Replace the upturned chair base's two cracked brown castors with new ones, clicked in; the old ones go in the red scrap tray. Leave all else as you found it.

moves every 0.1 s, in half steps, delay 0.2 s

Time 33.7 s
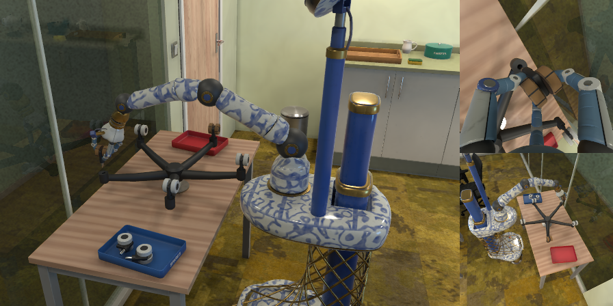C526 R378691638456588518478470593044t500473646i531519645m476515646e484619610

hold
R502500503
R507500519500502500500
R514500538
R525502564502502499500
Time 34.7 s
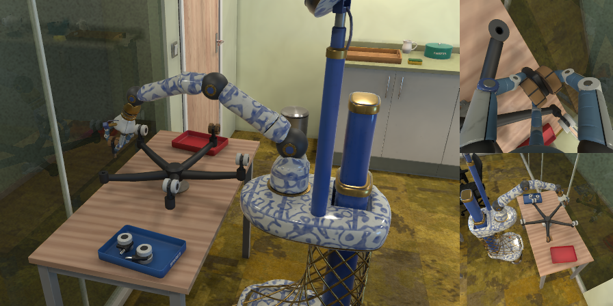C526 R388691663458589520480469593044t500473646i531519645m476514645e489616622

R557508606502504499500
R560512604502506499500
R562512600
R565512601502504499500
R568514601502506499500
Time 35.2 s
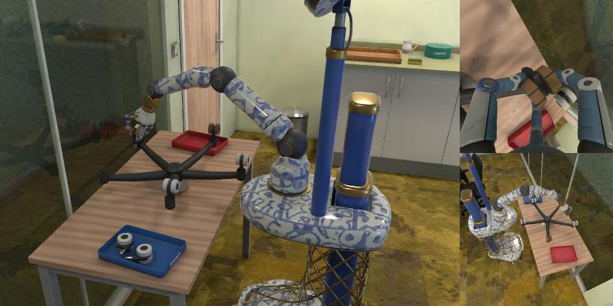C526 R403694689460589522484469594044t500473646i531519645m476514645e495615633

R568514597500506500500i469479484m532475477
R571514595503506501500
R574516593503506501500
R575518590503506501500e544514553
R580520590503506501500e544516553
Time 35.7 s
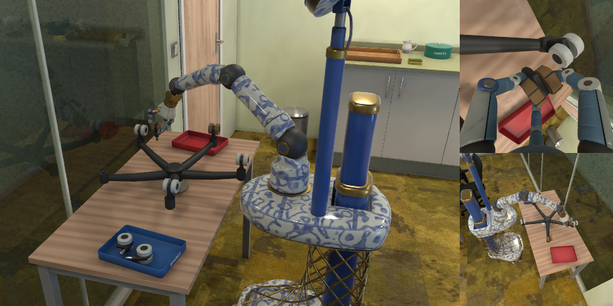C526 R423698716461588526488468594044t500473646i531518645m476514645e504616647

R582520586503506501500e540516548
R580522583e538520545
R583530583503506501500
R585534580503506501500
R585536575503506501500
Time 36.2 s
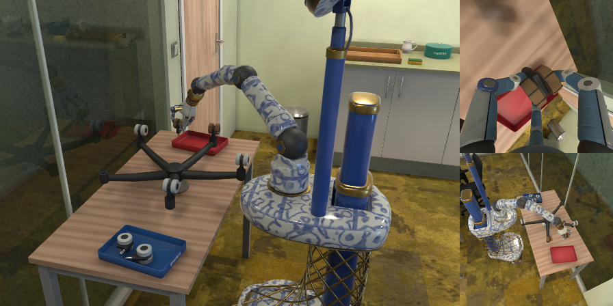C526 R445704741462588529493466594044t500473646i531518645m476514645e515621661

R583542572503506501500
R571548560504506502500
R555550544504506502500
R532550525
R512548509502502499500
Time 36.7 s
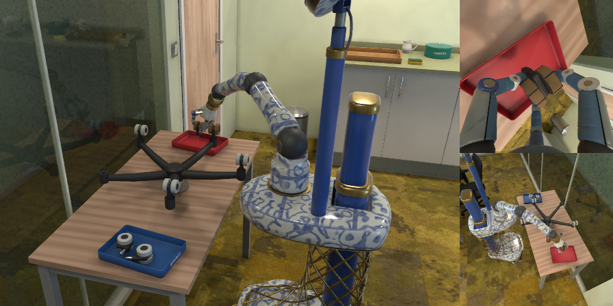C526 R467716759462587533498464593044t500473646i531518645m476514645e526631671

R501540502
R500532500t500530484i470479484m532475476
R500518500
hold
R499500498
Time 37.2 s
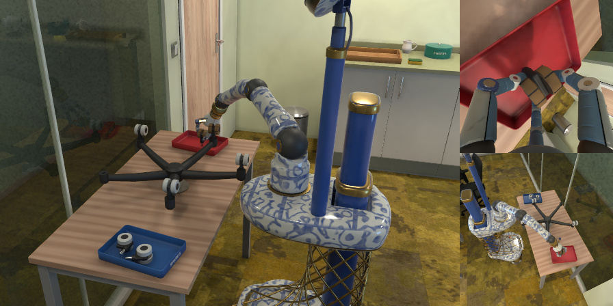C526 R470727762463587534499463593044t500473646i531518645m476514645e528638675

hold
Rt500524489i477484490m526482484
R502500499t500508497i492494498m509493496
Rt500499500i500500501m500500501
R502500499t500499500i501500500m499500500
R503500498t500498500i501501500m499501500
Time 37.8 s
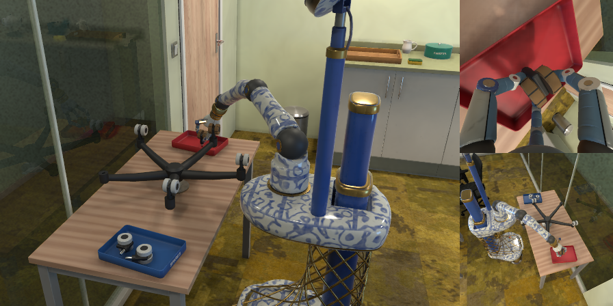C526 R470728761463586534499463593046t500472646i532519645m475515646e528639675

R507502496t500498499i501501499m499501499
R510504494t500499500
R515508491
R520510490
R520516490i499500500
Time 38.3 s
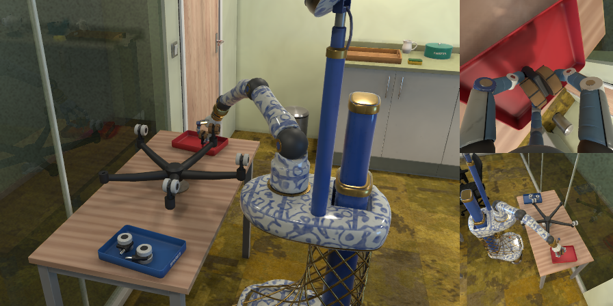C526 R472729760463586534499463593051t500469646i534520645m473516646e529637675

R518520491
R515520491i498499500
R514514492i498498500
R509508495i497498500
Ri496498500
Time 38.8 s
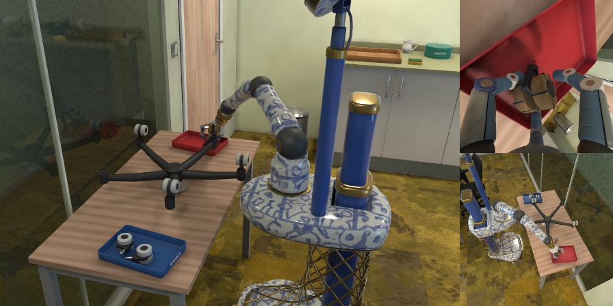C526 R477734757463586534499463593051t500469646i532519645m473516646e533635676

hold
hold
R500498500t500493500i503502501m494503501
Rt500487500i509505501m489506501
R500496500t500484500i513507501m486508501
R502494499t500488500m489506500
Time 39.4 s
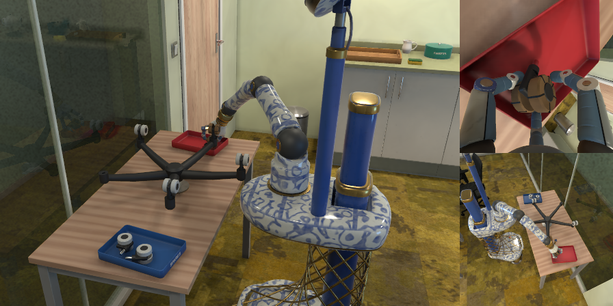C526 R477734757463586534499463593050t500468646i529518645m472516646e533635676

R502484496
R504468495m497502500
R507454496i502501500
R505444497
R500428507
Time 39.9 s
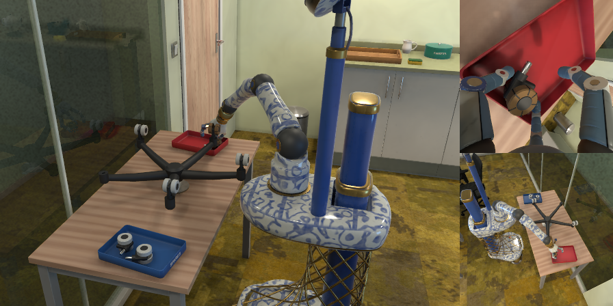C526 R478730757463586534499463593081t500451646i542524646m458524647e534632675

R491414520
R478406534
R470406544
R467410546501498497500
R466418541502496496500
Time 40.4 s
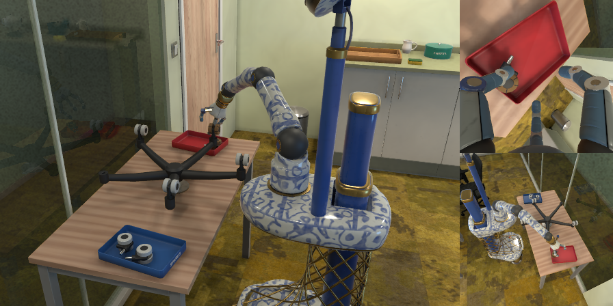C526 R475707762463586534500463593083t500451646i543525646m457525647e531627671

R474428523502494496500
R486440499502496496500
R500452472502496496500
R514466450502494496500
R527474428503492493500
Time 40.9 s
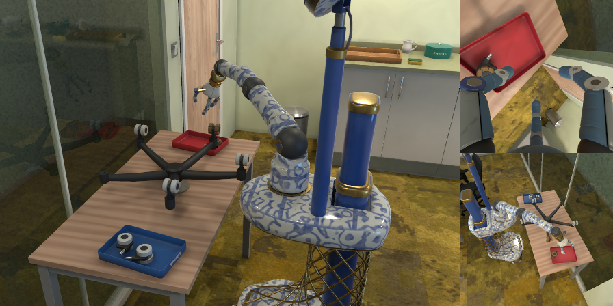C526 R469688768465587534496463593083t500451646i543525646m457525647e525635673

R536478408504492491500
R543482397503490489500
R549488396501490490500
R549494398501490490500
R549500398500490488500
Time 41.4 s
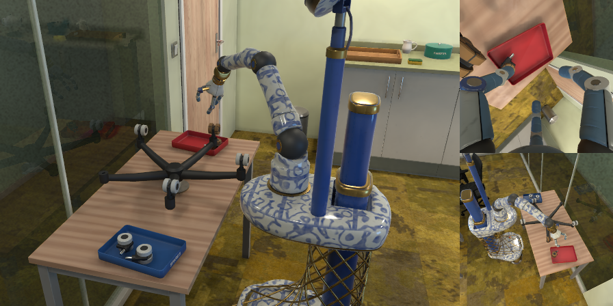C526 R477680747468588535486459590083t500451646i543525646m457525647e534604656

R543510409498492489500
R534522424499494494500
R520536451499496494500
R505548478500496496500
R495550499
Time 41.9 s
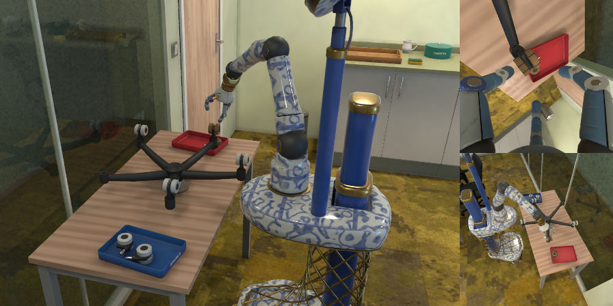C526 R489682722472590534476459588083t500451646i543525646m457525647e541588637

R491540508
R492524510
hold
hold
hold
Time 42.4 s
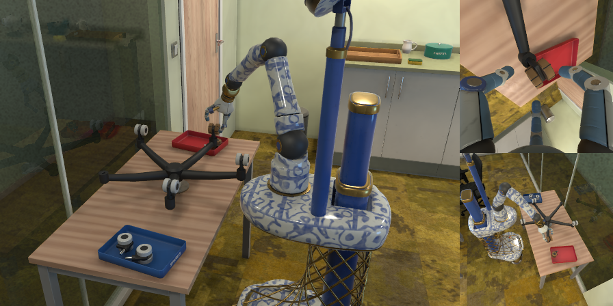C526 R488692720473590534473459587083t500451646i543525646m457525647e539591640

hold
R495512508497500499500t500503500i498498500m502499500e499510514
R490524515t500505500i496497500m504497500e495518526
R488532519t500505500e489522528
R488536514t500505500i496498500m504497500e486522527
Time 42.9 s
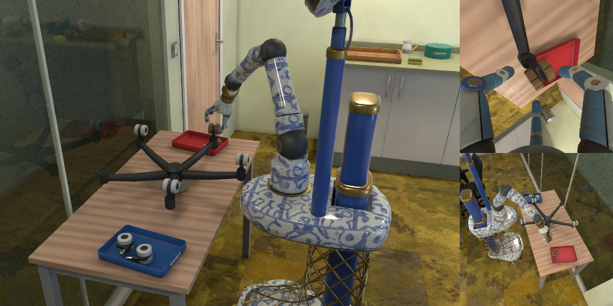C526 R487695721473591533473461588081t500452646i542524646m458524647e539592642

R488532512t500505500i496498500m505498500e487520522
R492524510500502500500t500505500i496498500m505498500e490514515
R496512505t500505500i496498500m505498500
Rt500505500i496498500m505497500
Rt500505500i496498500m505497500
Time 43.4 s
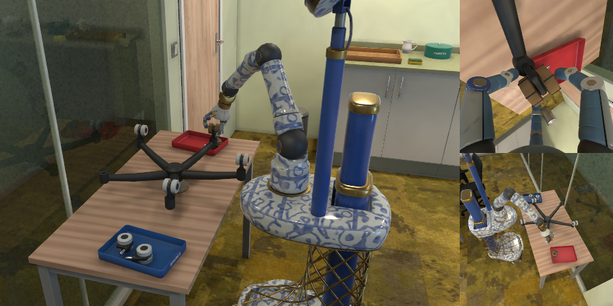C526 R484703725474591532474461588066t500460646i536521646m465521647e536597648

Rt500505500i496498500m505497500
Rt500504500i496498500m505497500
Rt500504500i496498500m505497500
Rt500504500i496498500m505497500
Rt500499500i496498500m505497500
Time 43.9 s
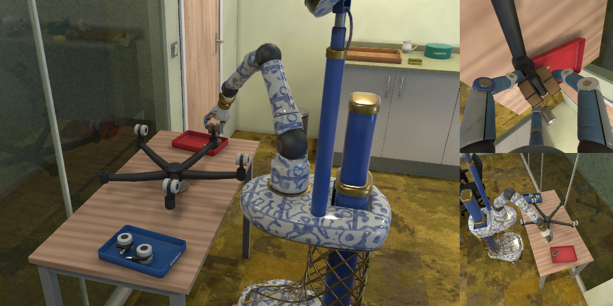C526 R484703725474591533474461588051t500467646i531518646m472516647e536597649

Rt500505498i493496498m507495497
Rt500518493i479487491m521487489
Rt500529487i466480481m533481479
Rt500530486i464479478m536479476
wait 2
R502482499
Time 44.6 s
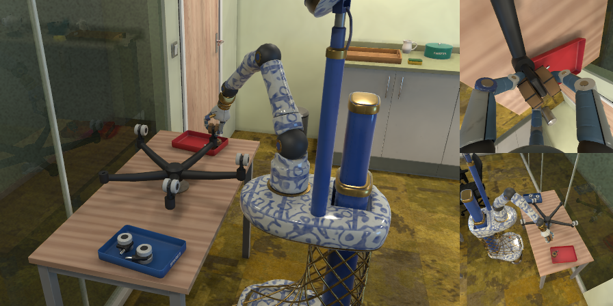C526 R484703725474591532474461588043t500471645i527516646m476514646e536597649

R502468499
R502460499
R500460500
R500460500
R500462500
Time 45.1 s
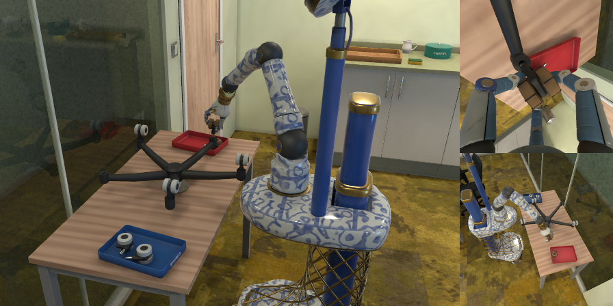C526 R485696725474591533474461588043t500471645i527516646m476514646e537595646

R500478500
R500492500
hold
hold
R489510513
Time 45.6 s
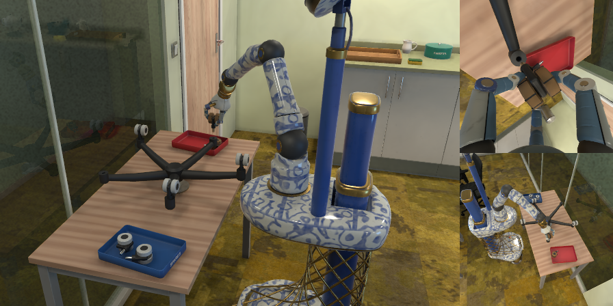C526 R485690725474591533474461588043t500471645i527516646m476514646e538593643

R476522531499498503500
R460534550500498504500
R449542563501498506500
R441552573502496508500
R435560581502496508500
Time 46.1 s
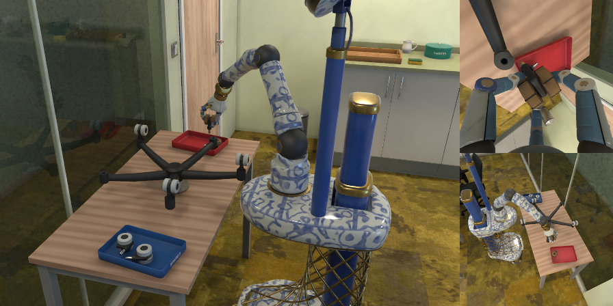C526 R478696733472590532474461588043t500471645i527516646m476514646e535599650

R432562585502498508500
R434562580502500508500
R442560567504498507500
R454560556504498507500
R471556534
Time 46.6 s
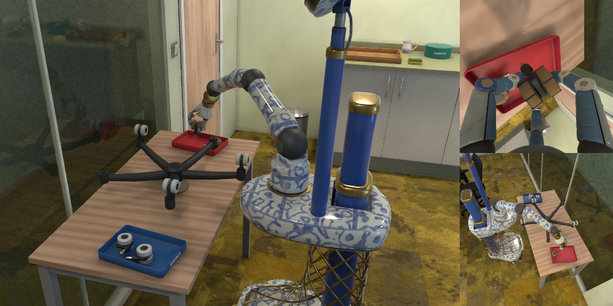C526 R461712755466588531474459587043t500471645i527516646m476514646e524626668

R488552512504500502500m534478476
R498542504504500502500
R501534502
R500520500
hold
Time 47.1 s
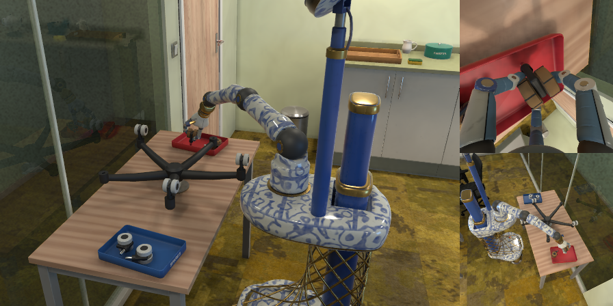C526 R455727761463587533475457586043t500471645i527516645m476514646e519648674

hold
hold
R503500501t500522491i474483486m527483484
Rt500508498i490494497m510494497
R504500500t500499500i500500501m500500501
R503502498t500499500i501501500m499500500
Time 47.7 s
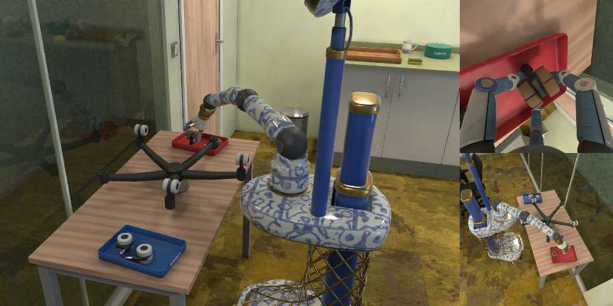C526 R456728761463587533475456586043t500471645i527516646m476514646e519649674

R508504498t500498499m499500499
R514508496t500498500i501500499m499500499
R519514493
R522518494
R521518497i499500500
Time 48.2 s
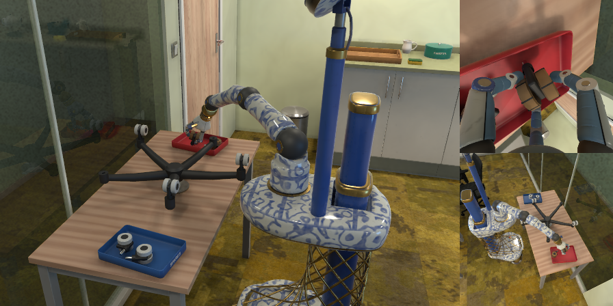C526 R458730760463587533475456586049t500467646i529517646m473515646e521647674

R519514496i499500500
R511508496
hold
hold
hold
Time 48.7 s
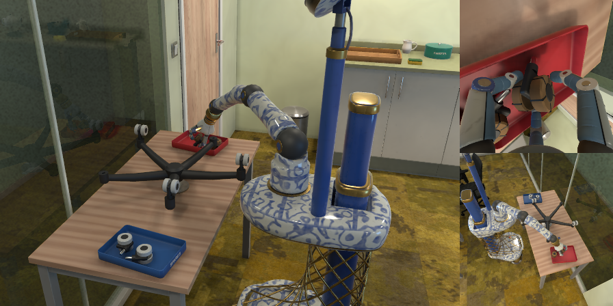C526 R462734759463587533475456586049t500467646i528517646m472515646e524644675

Rt500495500i505502501m494504500
R500498500t500488500i510505501m489507500
R500496500t500486501i512506501m487508500
R500494500
R503482498t500496500
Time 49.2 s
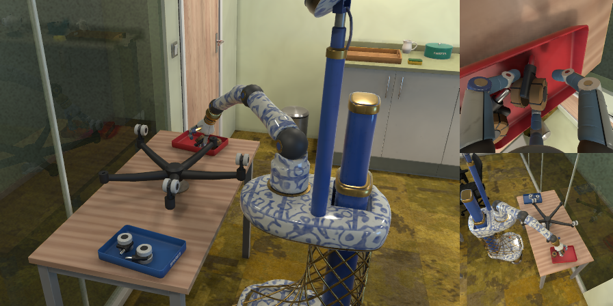C526 R462733759463587533474456586069t500456646i536521647m463521647e524644675

R506468494t500499500
R502452487498498501500
R494446478497494499500
R474446457495492499500i501500500
R454448435493490500500
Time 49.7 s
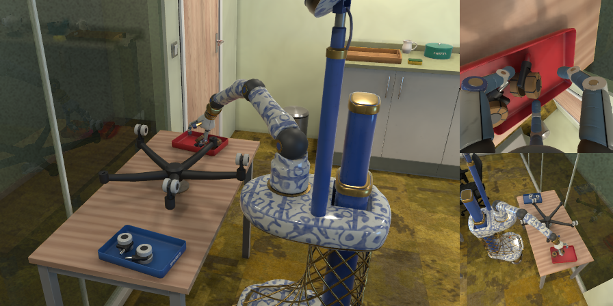C526 R463725757462587532474457586079t500452647i541524647m459524646e525638674

R442452418493490500500
R436460410495490499500
R434466406495488499500
R435472404493488500500
R438476400493490500500
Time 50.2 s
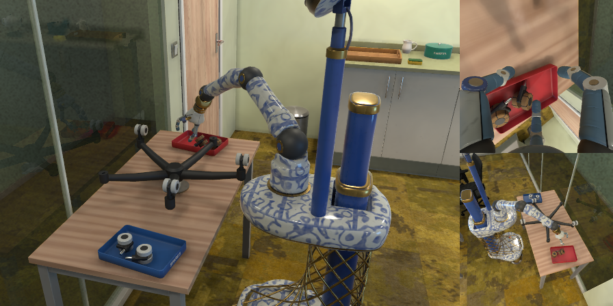C526 R447711734460589523464461585079t500452647i541524647m459524646e520621663

R439478399493490497500
R443482397493490497500
R446486395492488498500
R450488393492488498500e482480466
R453492391493488497500e481482465
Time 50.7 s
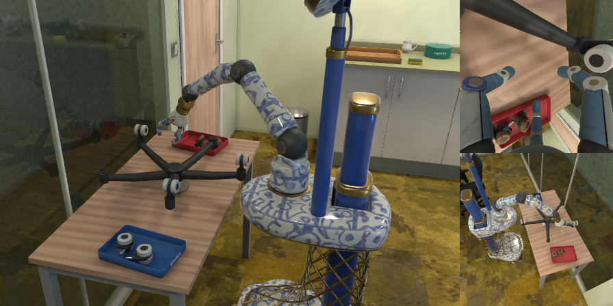C526 R431707708460590515457466584079t500452647i541524647m459524646e514614653

R456494389495488496500e481482460
R460496386493488497500e480484459
R464496386493488497500e479484457
R469498386495488496500e480486459
R470500385494490494500
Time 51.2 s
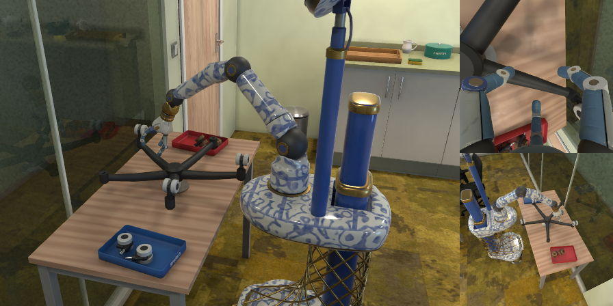C526 R419705677461592506447472580079t500452647i541524647m459524646e508608642

R474500383494490494500
R478500382495488496500
R483500382495488496500
R485502381494488494500
R487504382494488494500
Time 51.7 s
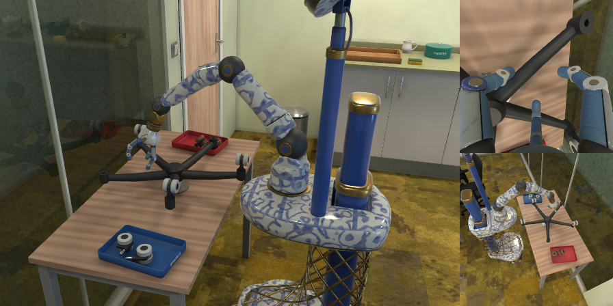C526 R411705645465593498437478575079t500452647i541524647m459524646e502605630

R493504383497490495500
R497504383497490495500
R501506381497488495500
R503508381497488495500
R508510381497490495500
